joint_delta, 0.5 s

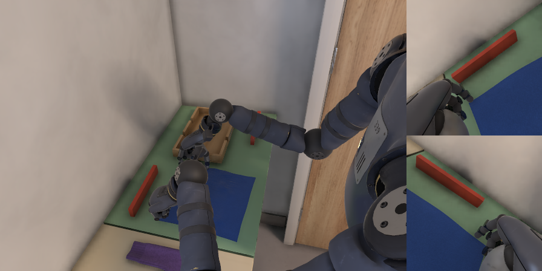R joints 22 12 -16 97 19 -82 9, 564 -153 794, -10 8 -99, 98 19 -8, 45, tips 15 7 124, 15 92 125, 6 43 74, -10 40 66, -22 39 60. L joints 38 20 -57 100 16 -85 66, 536 45 793, -7 -11 -99, -99 -12 8, 46, tips 15 -8 124, 14 -93 125, 6 -44 74, -10 -40 66, -21 -39 59. Torso joints 677. Base. Camera 196 466 1444, 38 -71 -59, -90 -43 -6

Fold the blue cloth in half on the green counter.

R518501503523506460508496t500501501i500494500m500500500r500500500l500500500 L524503502524523466504496t500500500i501508501m500500500r500500499l500500500 B500500500
